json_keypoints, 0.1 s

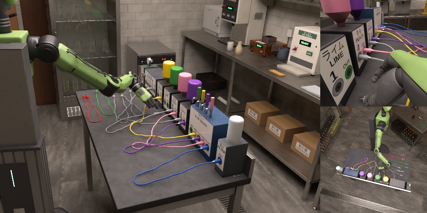R 298 -697 63, 4 -60 -80, -99 -16 7, 18, tips 15 24 124, 15 69 125, 7 43 74, -10 40 66. Base. Camera -1354 -420 845, 89 -17 -42, -17 -99 4
{"arm": {"points": [293.3, -625.3, 158.6, 316.7, -694.1, 61.3, 279.6, -700.0, 63.8], "thumb": [14.7, 23.8, 124.5], "index": [15.1, 69.5, 125.1], "middle": [6.6, 43.4, 74.5], "ring": [-9.7, 40.3, 66.1]}, "base": [0.0, 0.0, 0.000]}

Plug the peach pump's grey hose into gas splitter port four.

{"arm": {"points": [291.3, -632.5, 141.8, 317.0, -699.4, 43.8, 280.1, -705.5, 45.4], "thumb": [14.8, 24.7, 124.5], "index": [15.1, 69.1, 125.1], "middle": [6.6, 43.5, 73.7], "ring": [-9.7, 40.3, 65.6]}, "base": [-0.1, 0.0, 0.000]}
